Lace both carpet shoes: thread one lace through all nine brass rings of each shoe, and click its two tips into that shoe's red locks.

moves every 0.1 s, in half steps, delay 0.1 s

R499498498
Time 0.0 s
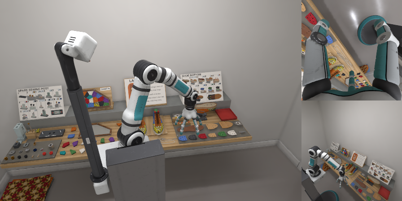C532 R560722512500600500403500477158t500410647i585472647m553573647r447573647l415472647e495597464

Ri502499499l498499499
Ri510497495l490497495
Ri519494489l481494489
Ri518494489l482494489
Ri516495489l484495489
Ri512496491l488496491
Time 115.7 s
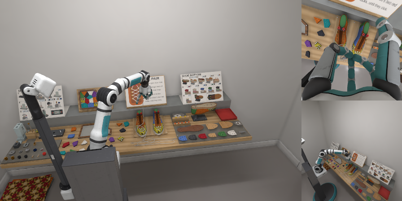C532 R484713605500594534585518450001t500492633i589471645m507506632r494506633l411471645e432648496

R501386507514490476500
R502386506515490477500
R502386506515492477500
R502392506512492477500
R502396506512492477500
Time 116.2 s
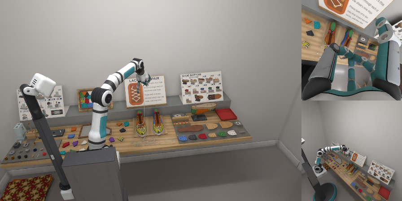C532 R485683608518587546591503459001t500492633i589471645m507506632r494506633l411471645e427644490

R504410505510494481500
R503426503508496485500
R503448503507498489500
R501464502505498493500
R502480499
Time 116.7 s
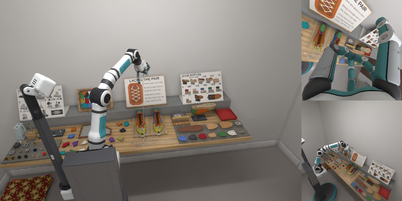C532 R486660610529579554593491463001t500492633i589471645m507506632r494506633l411471645e426644489

R500492497502500499500
hold
hold
hold
hold
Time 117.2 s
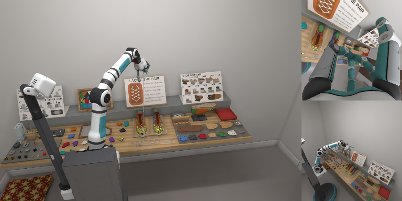C532 R486658610530578555593491464001t500492633i589471645m507506632r494506633l411471645e426644489

hold
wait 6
R500500497
R500510500496492495500
R500524503491484492500
R498544507484474487500
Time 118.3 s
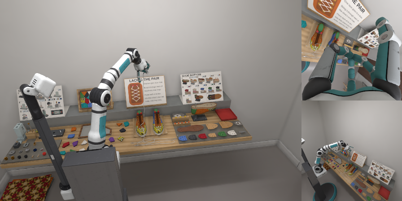C532 R486661611529579554594487469001t500492633i589471645m507506632r494506633l411471645e426644490

R496562511479464484500
R496578514473452480500
R496590517468442477500
R494602518468436477500
R494604521468434477500
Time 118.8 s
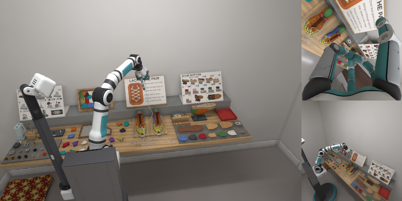C532 R484680615522586546594469513001t500492633i589471645m507506632r494506633l411471645e428646494

R494606521468432480500
R491606520469430481500
R489604522472432482500
R485604523472436482500
R481604524472440479500
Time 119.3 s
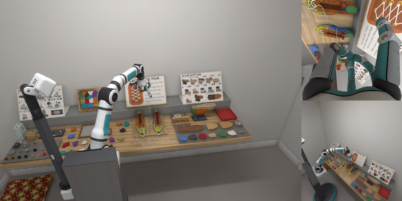C532 R482710621514594531559466573001t500492633i589471645m507506632r494506633l411471645e432652506

R478602526472442476500
R472600529474446475500
R470600530473448473500
R469600531471448475500
R469600531468448477500
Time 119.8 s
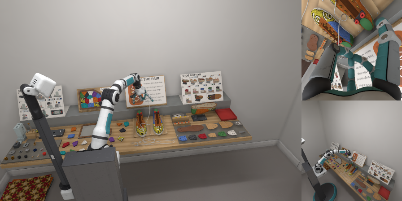C532 R475741629525596513501486599001t500492633i589471645m507506632r494506633l411471645e431666524

R469598528468450480500
R469594528472456482500
R469584526479468487500
R470572520488482492500
R471556511496492498500
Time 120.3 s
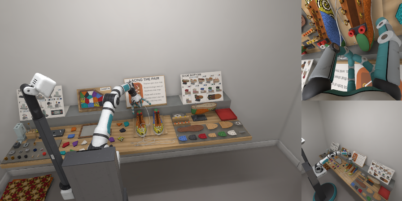C532 R467765637536593502467511594001t500492633i589471645m507506632r494506633l411471645e427682538

R473544505
R474536500
R477530498
R482520497
R486512496t500504497r503497497
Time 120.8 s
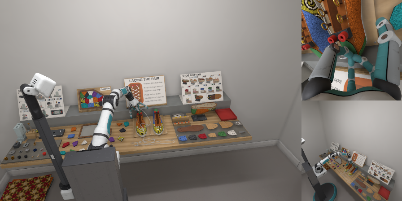C532 R460775638536593502466511593001t500492633i589471645m507506632r494506633l411471645e424685540

R491504495t500501499m499499499r501499499
Rt500499500m500501500r500501500
Rr500501500
R502498499t500499500m501501500r500501500
Rt500498500m501501500r500501500
